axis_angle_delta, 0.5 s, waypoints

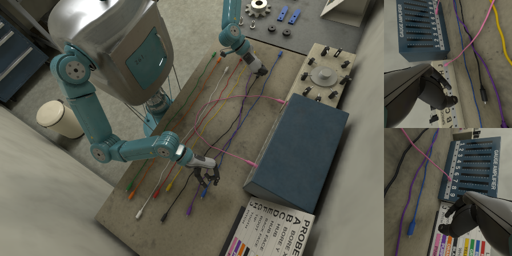R 593 -306 92, 50 -54 -67, 73 68 -1, 11, tips 15 28 124, 15 65 125, 6 43 74. L 558 246 91, 45 54 -71, -75 66 3, 10, tips 15 -29 124, 15 -65 125, 6 -43 74. Base. Camera 660 -356 821, -30 26 -92, 85 51 -13

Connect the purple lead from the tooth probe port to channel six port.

right position: -2.7 -10.7 -3.5; rotation: 0.10 -0.03 -0.99 31.7; gripper: 1.1; thumb: 0.0 0.0 0.0; index: 0.0 0.0 0.0; middle: 0.0 0.0 0.0
left position: -5.1 7.5 -3.3; rotation: -0.04 -0.10 0.99 35.4; gripper: 1.1; thumb: 0.0 0.1 0.0; index: 0.0 0.0 0.0; middle: 0.0 0.0 0.0
base: 0.0 0.0 0.0
